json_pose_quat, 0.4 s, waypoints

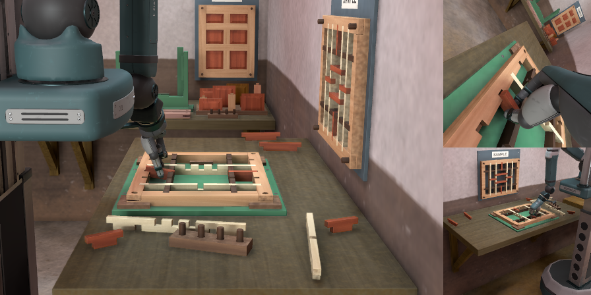R 172 403 38, 23 3 -97, -1 100 3, 0, tips 17 36 124, 16 57 125, 7 45 63. Base. Camera 312 -989 413, 0 97 -22, 100 0 1
{"arm": {"position": [0.172, 0.403, 0.038], "rotation": [0.117, -0.005, 0.993, 0.015], "gripper": 0.000, "thumb": [0.017, 0.036, 0.124], "index": [0.016, 0.057, 0.125], "middle": [0.007, 0.045, 0.063]}, "base": [0.000, 0.000, 0.000]}

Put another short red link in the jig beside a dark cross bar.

{"arm": {"position": [0.173, 0.406, 0.034], "thumb": [0.016, 0.049, 0.120], "index": [0.018, 0.045, 0.121]}}
